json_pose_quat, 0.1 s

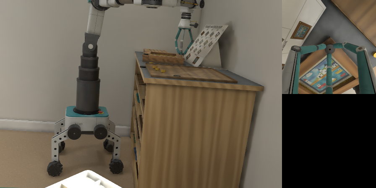R 549 -304 878, 0 0 -100, -100 0 0, 25, tips 0 -17 199, 17 11 199, -16 10 199. Base. Camera -105 -1951 1016, 24 94 -23, 97 -22 8
{"arm": {"position": [0.549, -0.304, 0.878], "rotation": [0.001, -0.706, 0.708, -0.001], "gripper": 0.025, "thumb": [0.000, -0.017, 0.199], "index": [0.017, 0.011, 0.199], "middle": [-0.016, 0.010, 0.199]}, "base": [0.000, 0.000, 0.000]}

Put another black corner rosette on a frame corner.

{"arm": {"position": [0.549, -0.305, 0.874], "gripper": 0.010, "thumb": [0.000, -0.005, 0.195], "index": [-0.001, 0.001, 0.192], "middle": [0.002, 0.003, 0.193]}}
